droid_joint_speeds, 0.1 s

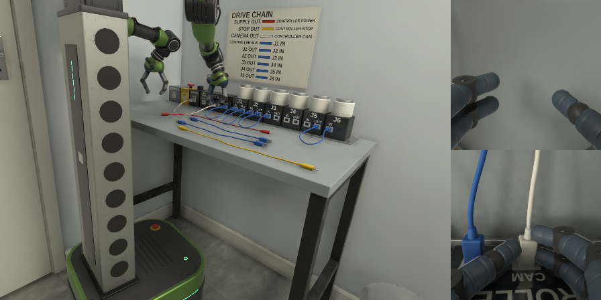R joints -46 18 56 -31 -89 -58, 434 79 869, 1 12 -99, -33 94 11, 8, tips 0 -12 144, 12 13 146, -12 14 147. L joints 5 -27 108 -28 -109 -47, 224 282 903, 1 -1 -100, -76 64 -1, 46, tips 0 32 145, 12 -31 146, -12 -31 146. Torso joints 828. Base. Camera -381 -883 1062, 65 69 -32, 74 -66 8

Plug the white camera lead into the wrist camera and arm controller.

[-0.02, -0.06, 0.07, 0.00, -0.02, 0.01, 1.00, 0.000, 0.000, 0.000, 0.000, 0.000, 0.000, 0.000, 0.000, 0.000, 0.00, -0.01, 0.01, 0.00, 0.01, 0.00, 0.63, 0.000, 0.000, 0.000, 0.000, 0.000, 0.000, 0.000, 0.000, 0.000, 0.000, 0.000, 0.000, 0.00]
